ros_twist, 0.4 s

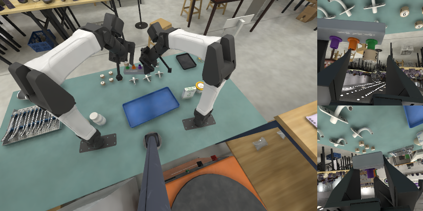R 401 -41 152, 14 71 -69, -97 23 3, 50. L 429 69 197, 59 -20 -78, 36 93 4, 75. Camera -97 -13 626, 45 -10 -89, -21 -98 0

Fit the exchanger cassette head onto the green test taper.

right_twist: {linear: {x: 0.000, y: 0.000, z: 0.000}, angular: {x: 0.00, y: 0.00, z: 0.00}}
right_gripper: {position: 0.040}
left_twist: {linear: {x: -0.077, y: 0.055, z: 0.030}, angular: {x: -0.32, y: 0.08, z: 0.09}}
left_gripper: {position: 0.075}
